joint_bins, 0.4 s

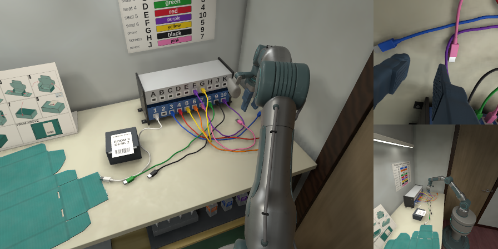R joints 24 46 66 10 66 -35, 677 -250 64, 10 13 -99, -11 99 12, 38. Torso joints 35. Base. Camera -94 175 724, 73 -15 -67, -22 -97 -2

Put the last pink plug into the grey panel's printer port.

127 123 139 129 124 119 54 128 128 128 128
